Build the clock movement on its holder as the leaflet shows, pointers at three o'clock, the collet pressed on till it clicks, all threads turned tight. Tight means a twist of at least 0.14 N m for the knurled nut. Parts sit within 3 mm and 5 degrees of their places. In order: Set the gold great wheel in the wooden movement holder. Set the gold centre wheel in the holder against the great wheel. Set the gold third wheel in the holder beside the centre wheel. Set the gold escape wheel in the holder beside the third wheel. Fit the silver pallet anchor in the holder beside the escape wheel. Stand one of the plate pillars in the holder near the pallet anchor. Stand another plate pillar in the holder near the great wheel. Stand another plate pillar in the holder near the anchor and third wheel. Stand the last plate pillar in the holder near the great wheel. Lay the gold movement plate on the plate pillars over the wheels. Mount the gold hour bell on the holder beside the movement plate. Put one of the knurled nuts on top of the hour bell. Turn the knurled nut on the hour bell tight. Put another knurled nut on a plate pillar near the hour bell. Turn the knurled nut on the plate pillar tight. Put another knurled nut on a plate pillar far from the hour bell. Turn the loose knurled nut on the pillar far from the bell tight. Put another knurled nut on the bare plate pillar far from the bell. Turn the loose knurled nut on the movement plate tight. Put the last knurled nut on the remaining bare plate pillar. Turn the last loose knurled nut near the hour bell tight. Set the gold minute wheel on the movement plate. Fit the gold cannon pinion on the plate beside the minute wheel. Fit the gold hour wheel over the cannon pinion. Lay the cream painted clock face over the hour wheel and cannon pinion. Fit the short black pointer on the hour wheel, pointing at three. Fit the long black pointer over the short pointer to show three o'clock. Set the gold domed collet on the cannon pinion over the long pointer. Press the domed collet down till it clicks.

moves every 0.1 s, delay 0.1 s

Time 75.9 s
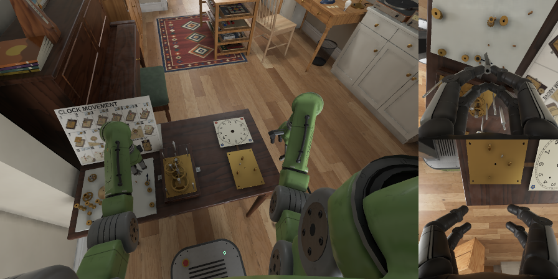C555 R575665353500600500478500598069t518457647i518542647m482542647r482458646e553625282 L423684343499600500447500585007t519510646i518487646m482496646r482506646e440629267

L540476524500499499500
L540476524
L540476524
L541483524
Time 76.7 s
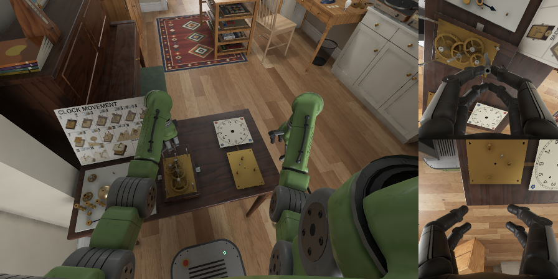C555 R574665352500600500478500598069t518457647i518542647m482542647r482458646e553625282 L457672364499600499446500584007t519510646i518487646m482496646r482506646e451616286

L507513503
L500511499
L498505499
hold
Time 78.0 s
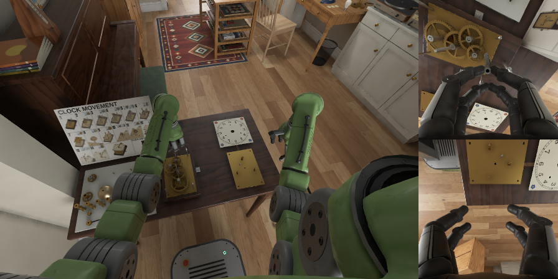C555 R575665352500600500478500598069t518457647i518542647m482542647r482458646e553625282 L460679366500600500445500584007t519510646i518487646m482496646r482506646e453617289

L500502499
L500501499
hold
hold
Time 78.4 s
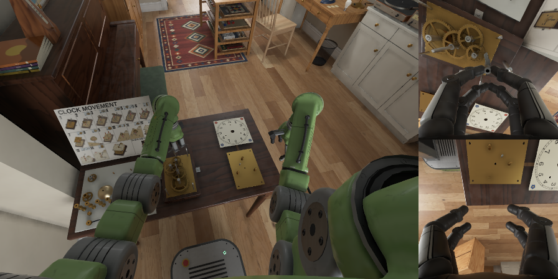C555 R574665352500600500478500598069t518457647i518542647m482542647r482458646e553625282 L461680366500600500445500584007t519510646i518487646m482496646r482506646e453617289

Lt500487494i500517493
hold
hold
L499499498
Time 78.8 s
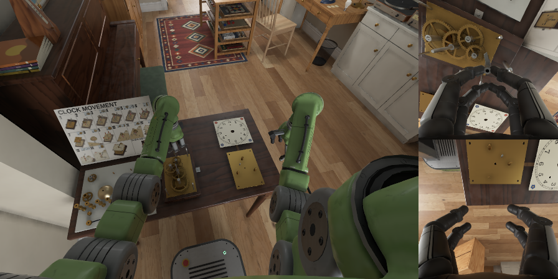C555 R574665352500600500478500598069t518457647i518542647m482542647r482458646e553625282 L461680366500600500445500584007t519509646i518487646m482496646r482506646e453617289

L498499498
hold
hold
hold
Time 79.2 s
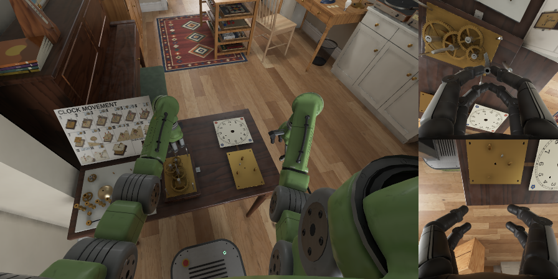C555 R574665352500600500478500598069t518457647i518542647m482542647r482458646e553625282 L460680366500600500445500584007t519509646i518487646m482496646r482506646e453617289

L500501499
L500505499
L499510499
L499514499
L499517498
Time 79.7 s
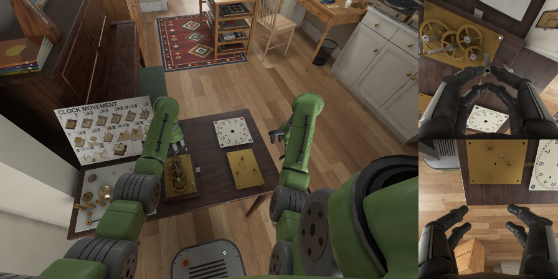C555 R574665352500600500478500598069t518457647i518542647m482542647r482458646e553625282 L460682366500600500445500584007t519509646i518487646m482496646r482506646e453618289

L499516498
L500516498
L500516499
L499511499
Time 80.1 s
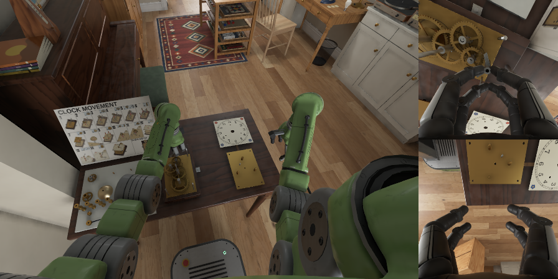C555 R574665352500600500478500598069t518457647i518542647m482542647r482458646e553625282 L460690366500600499445501584007t519509646i518487646m482496646r482506646e453619289

L499506499
L499502498
hold
hold
